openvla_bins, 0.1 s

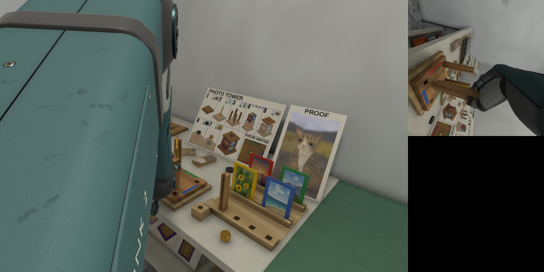R -90 78 747, 46 15 87, -73 -50 47, 15, tips 16 30 124, 21 60 126, 4 60 125. Base. Camera 535, 5 -92 -39

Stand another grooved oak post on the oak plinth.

128 128 128 128 128 128 0 128 128 128 128 128 128 128 128 128 128 128 128
